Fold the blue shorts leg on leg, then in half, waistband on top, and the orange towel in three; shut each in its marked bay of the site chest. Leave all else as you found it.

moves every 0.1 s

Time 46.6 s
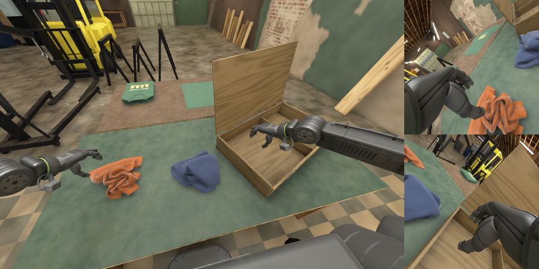C547 R562610346490599514443483580052t513507605i518572605m503572605r489572602l477575592e624555264 L400610316505598517475518405053t513493604i517428605m503428605r490428602l477426592e370556217 E490547

E550546
E545541
hold
hold
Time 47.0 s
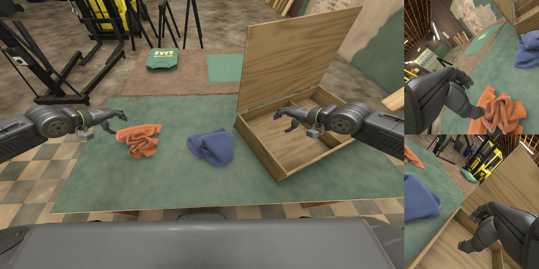C556 R581607335493599516458483589052t513507605i518572605m503572605r489572602l477575592e629552244 L416607334508598516459518411053t513493604i517428605m503428605r490428602l477426592e370552241 E499556

hold
hold
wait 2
L501500500
L506502505500502500500
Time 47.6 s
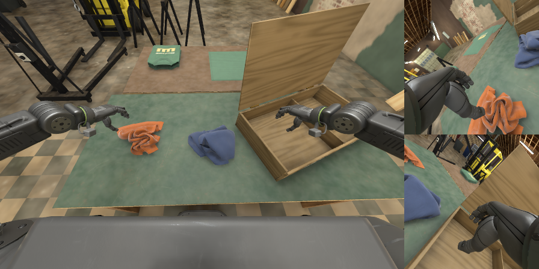C556 R582607335493599516458483589052t513507605i518572605m503572605r489572602l477575592e629552243 L417607335508598516458518411053t513493604i517428605m503428605r490428602l477426592e370552243 E500556

L513505511499504501500
L523509520498506501500
L531513527498508502500
L536515531498509502500
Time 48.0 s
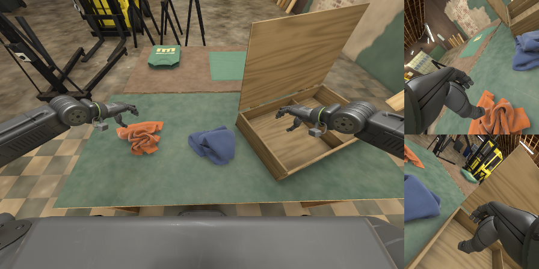C556 R582607335493599516458483589052t513507605i518572605m503572605r489572602l477575592e629552243 L425611343508599513451515414053t513493604i517428605m503428605r490428602l477426592e372562251 E500556

L537515532498509502500
L537514532498509503500
L537514532498509503500
L537515532498510502500
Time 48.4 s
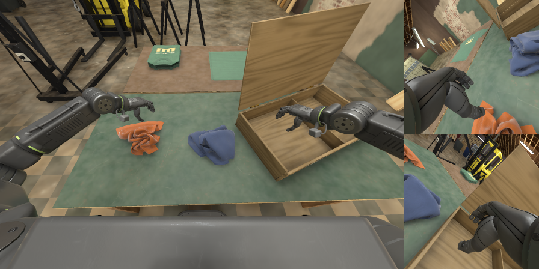C556 R582607335493599516458483589052t513507605i518572605m503572605r489572602l477575592e629552242 L438616354506599509441511420053t513493604i517428605m503428605r490428602l477426592e381575267 E500556

L537515532499510502500
L537515532499510502500
L536515532499509502500
L536515533498509502500
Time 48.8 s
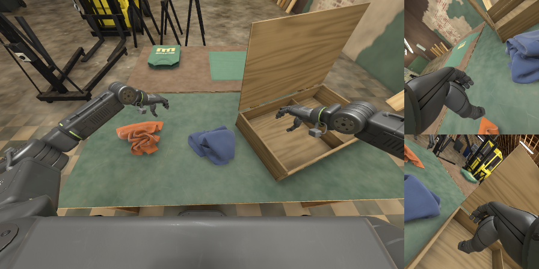C556 R582607335493599516458483589052t513507605i518572605m503572605r489572602l477575592e628552242 L451622366505600506432507427053t513493604i517428605m503428605r490428602l477426592e393581281 E500556

L536515533498509502500
L536515533498509503500
L536515532499509503500
L536515532499509502500
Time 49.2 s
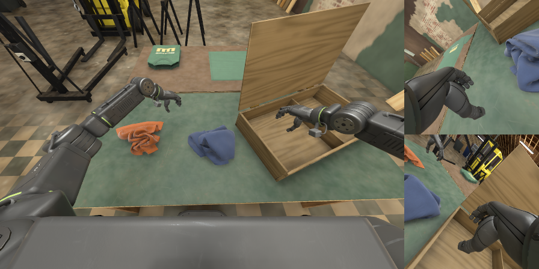C556 R582607335493599516458483589052t513507605i518572605m503572605r489572602l477575592e628552242 L464627377502600502424503435053t513493604i517428605m503428605r490428602l477426592e410583294 E500556

L535514532499509502500
L529512527499508502500
L522509520499506502500
L512505511500503501500
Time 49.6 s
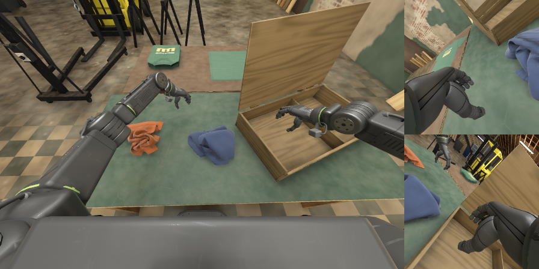C556 R582607334493599516458483589052t513507605i518572605m503572605r489572602l477575592e628552242 L474632386500600499418500443053t513493604i517428605m503428605r490428602l477426592e430580304 E500556

L505502504
hold
hold
hold
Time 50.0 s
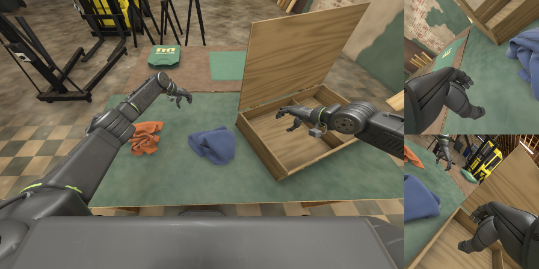C556 R582607335493598516458483589052t513507605i518572605m503572605r489572602l477575592e628552242 L475632387500600500418500443053t513493604i517428605m503428605r490428602l477426592e434579305 E500556

hold
hold
L498499498
L497499497
hold
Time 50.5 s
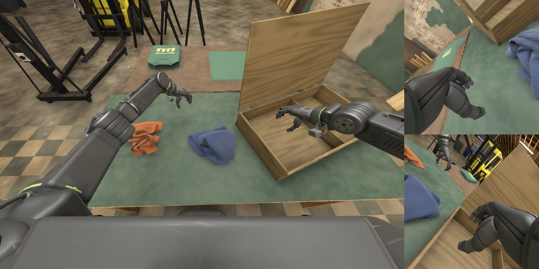C556 R582607334493599516458483589052t513507605i518572605m503572605r489572602l477575592e628552242 L474632387500600500418500443053t513493604i517428605m503428605r490428602l477426592e434579305 E500556

hold
hold
hold
L506501495500503500500t500504500i500496500m500497500r500496500l500497499
L513504490500505500500
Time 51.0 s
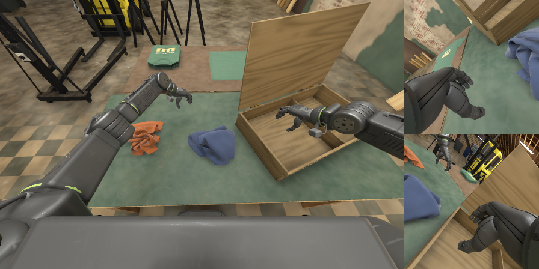C556 R582607334493599516458483589052t513507605i518572605m503572605r489572602l477575592e628552242 L475633386500600500417500445056t513495604i517426605m503426605r490426603l477425591e434579305 E500556

L522509484500509500500
L528513480500511500500l500499500
L530518478500513500500
L530520477500513500500
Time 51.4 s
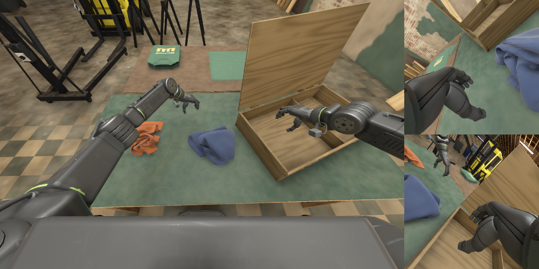C556 R582607334493599516458483589052t513507605i518572605m503572605r489572602l477575592e628552242 L485638380499600500410500456060t512497604i517424605m503425605r490424602l477423591e436582304 E500556

L527522478500513499500
L525523478500513499500
L522524479500513499500
L520526478500513500500
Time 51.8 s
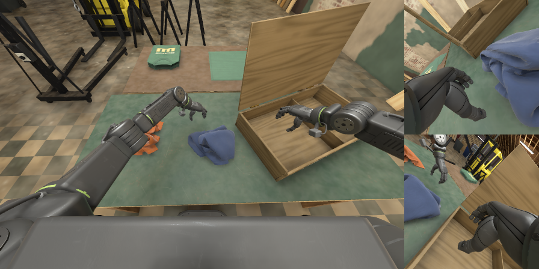C556 R582607335493599516458483589052t513507605i518572605m503572605r489572602l477575592e628552242 L494646373500600500404500471060t513497604i517424605m503425605r490424602l477423591e441587302 E500556

L518528479
L517530478e511512494
L513533480500501500500e509512493
L509534482e512512493
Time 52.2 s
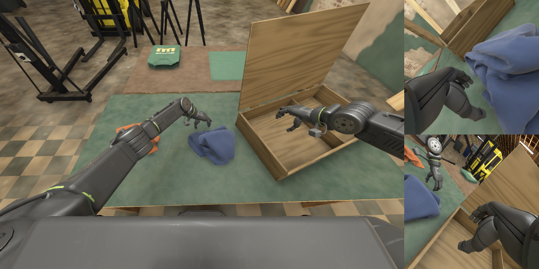C556 R582607335493599516458483589052t513507605i518572605m503572605r489572602l477575592e628552242 L500658366500600500403500476060t513497604i517424605m503425605r490424602l477423591e445591300 E500556

L505530487e515509494
L502524491
L501514495
hold
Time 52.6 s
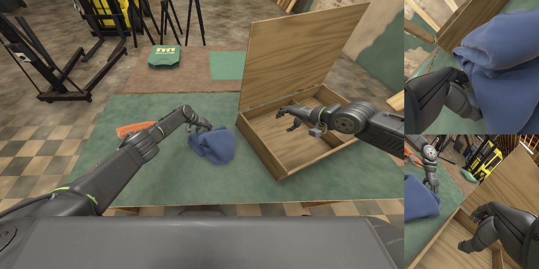C556 R582607335493599516458483589052t513507605i518572605m503572605r489572602l477575592e628552242 L501665364500600500403500477060t512497604i517424605m503425605r490424602l477423591e450593298 E500556

L499500498
hold
hold
L499500498
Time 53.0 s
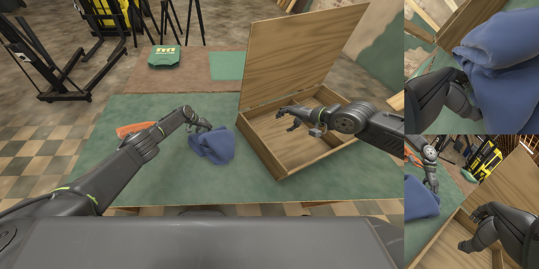C556 R582607335493599516458483589052t513507605i518572605m503572605r489572602l477575592e628552242 L501666364500600500403500477060t512497604i517424605m503425605r490424602l477423591e450593298 E500556

L499502498
L500503498
L500503498
L500502498
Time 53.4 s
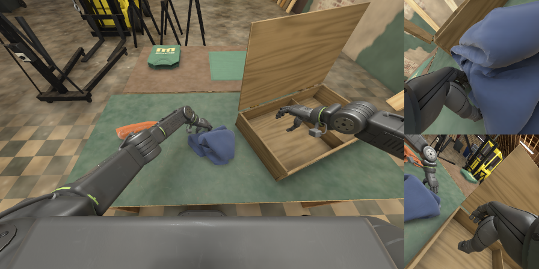C556 R582607335493599516458483589052t513507605i518572605m503572605r489572602l477575592e628552242 L501667364500600500403500476061t512497604i517424605m503425605r490424602l477423591e451593298 E500556

L499502498t501499500
hold
L499501498
Lm500499501
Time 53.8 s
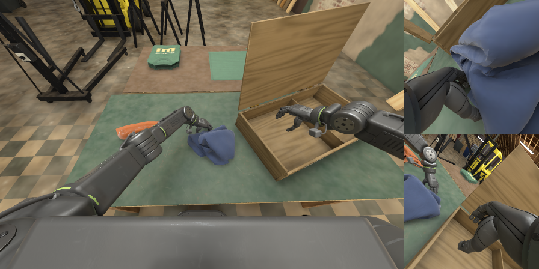C556 R582607335493598516458483589052t513507605i518572605m503572605r489572602l477575592e628552242 L501667364500600500403500476061t512497604i517424605m503425604r490424602l477423591e452593299 E500556

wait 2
Lt500494500i500506500m500505500r500504500l500507501
hold
Lt500494500i500506500r500504500l500506500
Lt500494500i500506500m500505500r500505500l500504500
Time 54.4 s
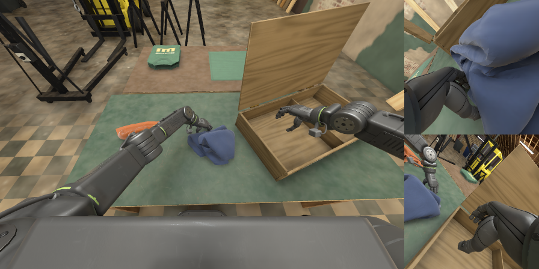C556 R582607335493598516458483589052t513507605i518572605m503572605r489572602l477575592e628552242 L501667364500600500403500476053t512494604i517429605m503428605r490428602l477430592e452593299 E500556

Lm500505500l500505500
Lt500495500i500505500r500505500l500505500
Lt500495500i500505500m500505500r500505500l500505500
Lr500505500l500505500
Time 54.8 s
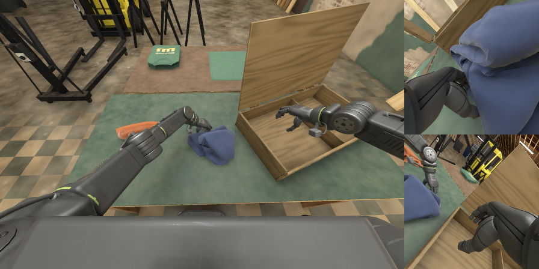C556 R582607335493598516458483589052t513507605i518572605m503572605r489572602l477575592e628552242 L501667364500600500403500476045t512490604i517433605m503433605r490434603l477436592e452593299 E500556

Lt501495500i500505500m500504500r500506500l500505500
Lt501495500m500504500r500506500l500505500
Li500505500m500504500r500506500l500505500
Lt501495500m500504500r500506500l500505500
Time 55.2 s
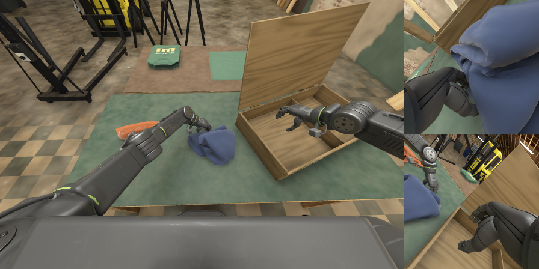C556 R582607335493598516458483589052t513507605i518572605m503572605r489572602l477575592e628552243 L501667364500600500403500476039t512487604i517435605m503438605r490441603l477442592e452593299 E500556

Lt500495500i500505500m500504500r500506500l500505500
Lt500495500m500504500r500506500l500505500
Lt500495500i500505500m500504500r500506500l500505500
Lt500494500i500505500m500504500r500506500l500505500
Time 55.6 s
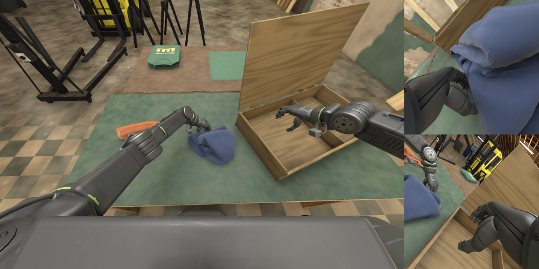C556 R582607335493598516458483589052t513507605i518572605m503572605r489572602l477575592e628552243 L501667364500600500403500476033t512485605i517437605m503442605r490448603l477448592e452593299 E500556

Li500505500m500504500r500506500l500505500
Lt500494500i500506500m500504500r500506499l500505500
Lt501493500i501506500m500505500r500506499l500505500
Lt501493500i501507500m500505500r500506500l500505500
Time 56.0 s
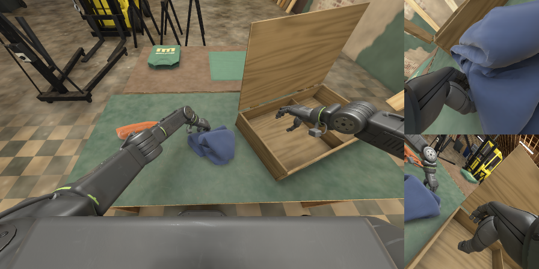C556 R582607335493598516458483589052t513507605i518572605m503572605r489572602l477575592e628552243 L501667364500600500403500476026t512481605i517440606m503447605r490455602l477454592e452593299 E500556

Lt500492499i500507499m500505500l500505500
Lt500492499i500508499m500505500r500505500l500505500
Lt500492500i500508500m500505500
Lt500493500i500505500m500506500
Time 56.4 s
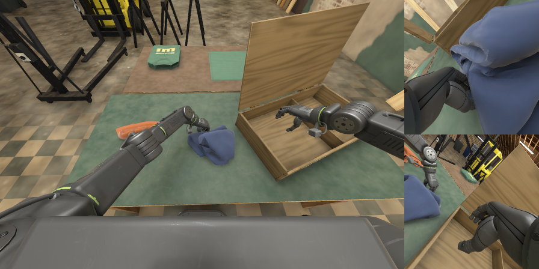C556 R582607335493598516458483589052t513507605i518572605m503572605r489572602l477575592e628552243 L501667364500600500403500476015t513477605i518448606m503452606r490461602l477460592e453593299 E500556

Lt500492500i500506500m500506500
Lt500490499i500507499m500506499
Lt500489499i500507500m500507500
Lt500488498i500507499m501506499
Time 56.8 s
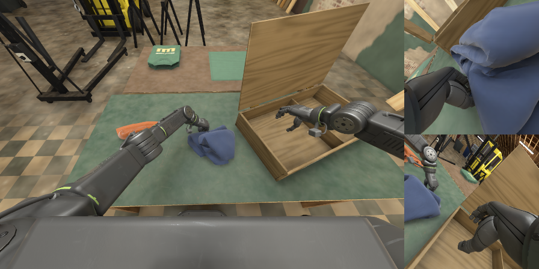C556 R582607335493598516458483589052t513507605i518572605m503572605r489572602l477575592e628552243 L501667364500600500403500476007t513474606i518453606m503457606r490462602l477461592e453593299 E500556

Lt500493498i500508498m501505499
Lt501483495i499508497m501505497
Lt503465485i498516493m501510495
Lt507451470i497524487m502514491
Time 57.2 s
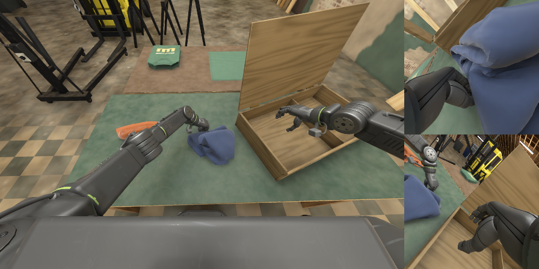C556 R582607335493598516458483589052t513507605i518572605m503572605r489572602l477575592e628552243 L501667364500600500403500476002t512472606i517457606m503459606r490462602l477461592e453593299 E500556

Lt509448464i497527484m502516490
Lt509450464
hold
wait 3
L497498501
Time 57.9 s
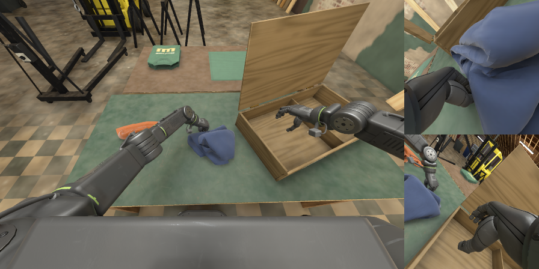C556 R582607335493598516458483589052t513507605i518572605m503572605r489572602l477575592e628552243 L501667364500600500403500476000t512470605i518457606m503459606r490462602l477461592e453593299 E500556

L495493504
L491486508
L488479510
L485476507501498500500
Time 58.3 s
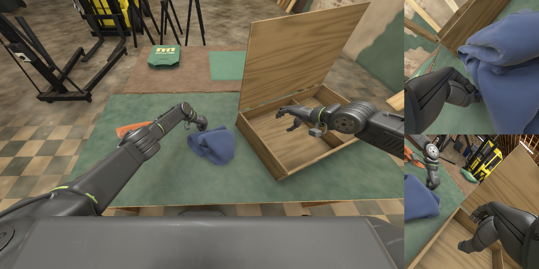C556 R582607335493599516458483589052t513507605i518572605m503572605r489572602l477575592e628552242 L498662367500600500403500476000t513470605i518457606m503459606r490462602l477461592e451591300 E500556

L483476503501496500500t508452465
L482477499500494500500
L481477498500493499500
L480478498500493499500
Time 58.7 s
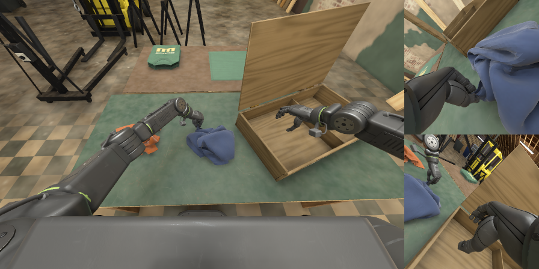C556 R582607335493598516458483589052t513507605i518572605m503572605r489572602l477575592e628552242 L492654368500600501405500469000t513469605i518457606m503459606r490462602l477461592e439592299 E500556

L478478498500493499500
L476478498500493500500
L476479499500493500500
L479482499500494500500
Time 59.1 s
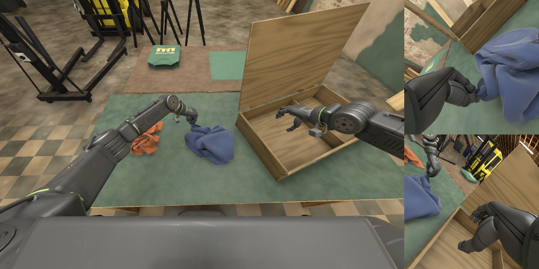C556 R582607335493598516458483589052t513507605i518572605m503572605r489572602l477575592e628552242 L485647368500600501408500461000t513469605i518457606m503459606r490462602l477461592e427592297 E500556

L483487499499496500500
L490492499
L495496499500499500500
hold
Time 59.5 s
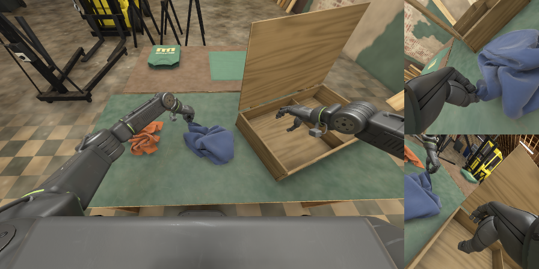C556 R582607335493599516458483589052t513507605i518572605m503572605r489572602l477575592e628552242 L481644368500600500409500459000t513469605i518457606m503459606r490462602l477461592e423591296 E500556

hold
hold
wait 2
L497492499500499499500
L495484498501499498500
